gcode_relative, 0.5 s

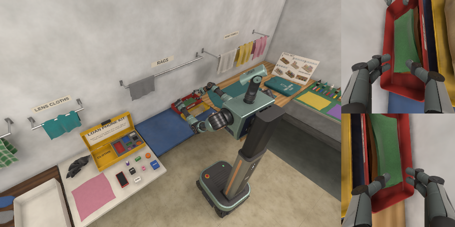R 746 -107 876, 52 47 -71, 79 7 61, 32, tips 0 -25 145, 12 24 146, -12 24 146. L 716 83 875, 56 -52 -64, -78 -7 -62, 32, tips 0 25 145, 12 -24 146, -12 -24 146. Base. Camera -457 884 2072, 63 -36 -69, -51 -86 -3

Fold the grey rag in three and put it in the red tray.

T1 G91 G1 X-25.4 Y-2.9 Z22.5 A0.6 B-4.9 C-0.2 S32.9
T2 G91 G1 X-25.9 Y-2.2 Z22.6 A0.4 B-4.9 C0.1 S32.5
